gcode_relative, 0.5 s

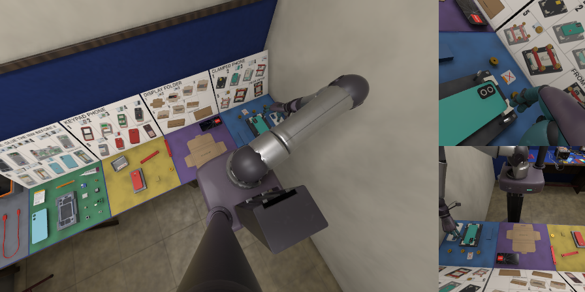R 356 -400 88, 0 -1 -100, 87 50 -1, 89, tips 15 -5 124, 24 98 125, 6 98 125, -10 40 67, -21 39 59. Base. Camera -7 129 933, 33 -14 -93, -39 -92 0

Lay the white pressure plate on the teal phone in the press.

G91 G1 X-4.4 Y-47.2 Z-7.1 A0.4 B0.0 C-54.4 S88.3
